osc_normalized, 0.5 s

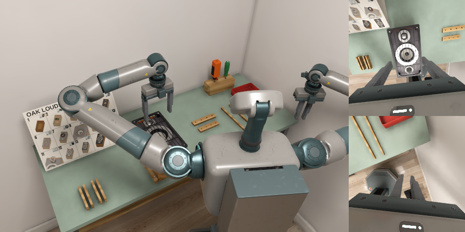R 440 -421 987, 0 0 -100, -9 -100 0, 24. L 404 286 1089, 0 0 -100, 43 -90 0, 106. Base. Camera -590 330 1990, 73 -9 -68, -10 -99 2

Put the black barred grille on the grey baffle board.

done
